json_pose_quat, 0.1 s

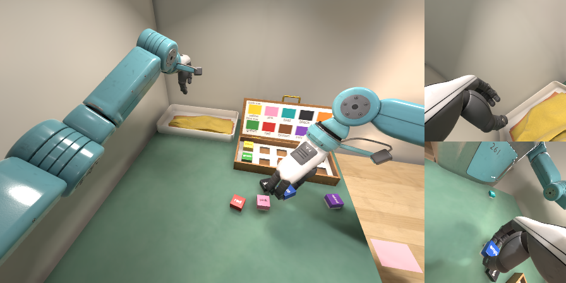R 449 -176 79, 12 -5 -99, -40 91 -9, 28, tips 16 24 125, 21 67 126, 4 67 126. L 781 87 193, 33 -4 -94, -94 10 -33, 33, tips 15 -23 124, 21 -71 125, 4 -71 125. Base. Head 0 40. Camera 173 0 461, 76 0 -64, 0 -100 0
{"right": {"position": [0.449, -0.176, 0.079], "rotation": [0.056, -0.207, 0.976, -0.037], "gripper": 0.028, "thumb": [0.016, 0.024, 0.125], "index": [0.021, 0.067, 0.126], "middle": [0.004, 0.067, 0.126]}, "left": {"position": [0.781, 0.087, 0.193], "rotation": [0.111, -0.660, 0.732, -0.125], "gripper": 0.033, "thumb": [0.015, -0.023, 0.124], "index": [0.021, -0.071, 0.125], "middle": [0.004, -0.071, 0.125]}, "base": [0.000, 0.000, 0.000], "head": [0.001, 0.701]}

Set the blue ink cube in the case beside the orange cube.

{"right": {"position": [0.473, -0.208, 0.079], "rotation": [0.056, -0.147, 0.986, -0.051], "gripper": 0.013, "thumb": [0.015, 0.031, 0.123], "index": [0.021, 0.063, 0.125], "middle": [0.004, 0.064, 0.125]}, "head": [0.003, 0.701]}
